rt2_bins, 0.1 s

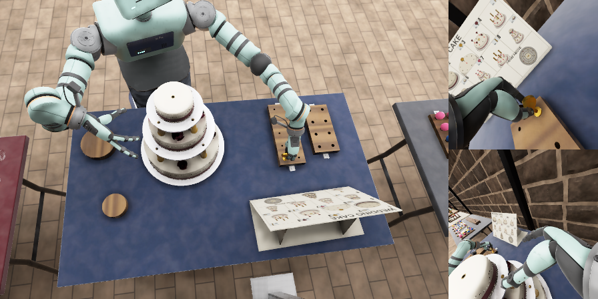R 609 -157 408, -18 85 -49, 97 9 -22, 81, tips 13 -6 104, 18 84 105, 4 129 86. L 756 361 69, 0 0 -100, -96 26 0, 0, tips 13 -30 105, 13 -47 106, 5 -37 62. Base. Camera 1041 -84 1117, -35 19 -92, 37 93 5

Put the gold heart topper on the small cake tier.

0 128 128 128 128 128 128 1 128 128 128 128 128 128 128 128 128 128 128 128 128 128 128 255 128 126 128 128 129 128 128 128 128 128 128 128
